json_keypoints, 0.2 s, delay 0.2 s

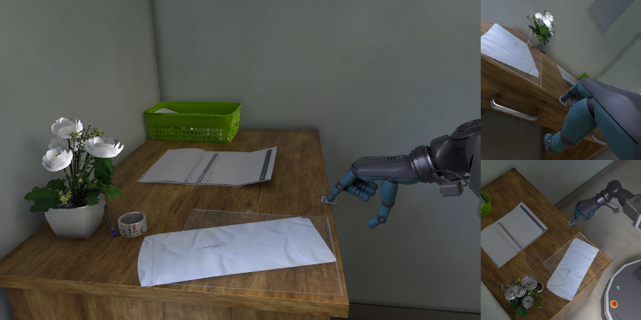R 158 -570 745, 38 -12 -92, 87 -28 40, 45, tips 15 3 122, 14 90 122, 7 36 87, -9 31 78, -18 32 70. Camera 269 68 1082, 14 -92 -36, -99 -14 -2
{"arm": {"points": [113.0, -556.3, 854.8, 129.9, -561.1, 731.7, 187.0, -579.3, 757.5], "thumb": [15.1, 3.1, 122.1], "index": [14.5, 90.4, 121.7], "middle": [6.5, 36.3, 86.8], "ring": [-8.7, 31.4, 77.7], "little": [-18.2, 31.8, 70.1]}}

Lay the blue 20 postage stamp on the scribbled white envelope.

{"arm": {"points": [118.1, -556.9, 863.0, 136.5, -562.2, 740.7, 189.6, -579.0, 764.5], "thumb": [15.2, 2.6, 122.1], "index": [16.2, 80.7, 123.1], "ring": [-8.8, 31.4, 77.3], "little": [-17.8, 32.1, 70.8]}}
